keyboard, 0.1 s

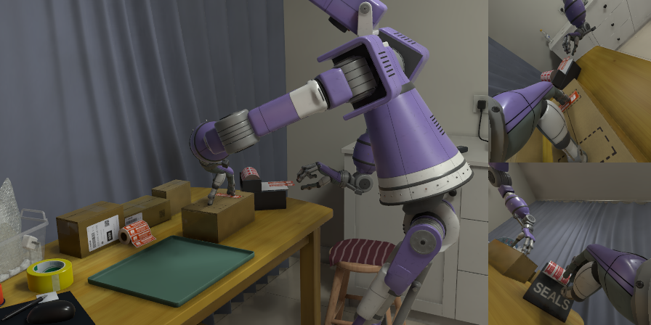R 187 607 2138, -90 42 -8, -42 -91 -4, 16, tips 15 31 125, 24 62 126, 7 62 125, -10 41 66. L -93 575 1892, -14 98 11, -52 2 -85, 96, tips 14 12 122, 24 -105 125, 6 -106 125, -10 -40 66. Base. Camera 682, -1 24 97, 100 3 0

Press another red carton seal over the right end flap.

L> f3 thumb 0 1 0
